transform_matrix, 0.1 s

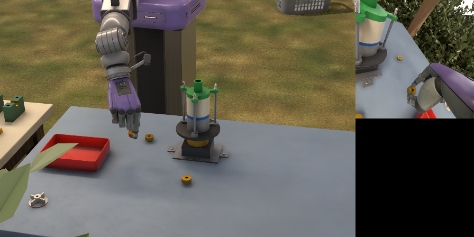R 650 259 891, -2 0 -100, 79 61 -1, 3, tips 16 31 121, 17 64 123, 7 33 70, -8 29 64, -17 31 57. Base. Camera 1735 777 1561, -83 -30 -47, -33 94 -2
matrix: -0.608 0.794 -0.016 0.650 0.794 0.608 -0.002 0.259 0.008 -0.014 -1.000 0.891; gripper: 0.003; thumb: 0.016 0.031 0.121; index: 0.017 0.064 0.123; middle: 0.007 0.033 0.070; ring: -0.008 0.029 0.064; little: -0.017 0.031 0.057
base: 0.000 0.000 0.000

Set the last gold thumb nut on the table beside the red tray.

matrix: -0.573 0.820 -0.005 0.662 0.820 0.573 -0.005 0.248 -0.002 -0.007 -1.000 0.848; gripper: 0.000; thumb: 0.018 0.046 0.116; index: 0.019 0.048 0.118; ring: -0.008 0.029 0.062
